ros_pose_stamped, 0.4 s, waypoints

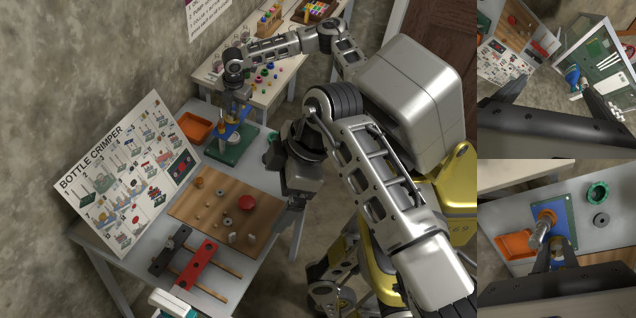R 378 -500 926, 0 0 -100, -85 52 0, 23. L 316 119 1349, 29 -1 -96, 0 100 -1, 110. Base. Camera 386 533 1953, -1 -63 -78, -100 3 0
right_pose: {position: {x: 0.3783, y: -0.4997, z: 0.9256}, orientation: {x: -0.488, y: 0.873, z: -0.001, w: 0.002}}
right_gripper: {position: 0.0227}
left_pose: {position: {x: 0.3160, y: 0.1194, z: 1.3490}, orientation: {x: -0.003, y: 0.989, z: -0.003, w: 0.148}}
left_gripper: {position: 0.1100}
base: {forward: 0.0000, left: 0.0000, turn_left: 0.000}

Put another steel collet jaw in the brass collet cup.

right_pose: {position: {x: 0.3781, y: -0.4997, z: 0.9274}, orientation: {x: -0.485, y: 0.874, z: -0.001, w: 0.001}}
right_gripper: {position: 0.0377}
left_pose: {position: {x: 0.3163, y: 0.1195, z: 1.3490}, orientation: {x: -0.003, y: 0.989, z: -0.003, w: 0.148}}
base: {forward: -0.0004, left: -0.0001, turn_left: 0.000}
